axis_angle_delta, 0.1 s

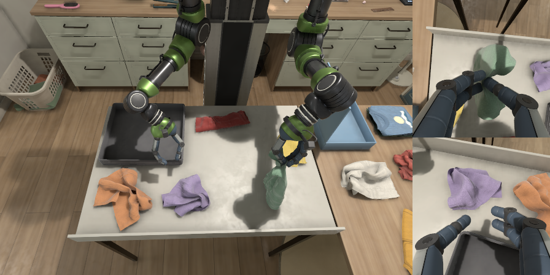R 409 -269 100, 64 17 -75, 32 -95 6, 32, tips 0 -25 145, 12 24 146, -12 24 147. L 502 103 245, 34 1 -94, 0 -100 -1, 0, tips 0 12 144, 12 -2 145, -12 -3 146. Base. Camera 828 -177 868, -55 5 -83, 4 100 3

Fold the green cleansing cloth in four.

right position: 0.0 0.0 0.0; gripper: 3.2; thumb: 0.0 0.0 0.0; index: 0.0 0.1 0.0; middle: 0.0 0.1 0.0
left position: 0.2 0.3 -0.4; rotation: -0.85 -0.52 0.00 0.5; thumb: 0.0 -1.2 -0.4; index: 0.0 0.9 -0.4; middle: 0.0 1.0 -0.5
base: 0.0 0.0 0.0
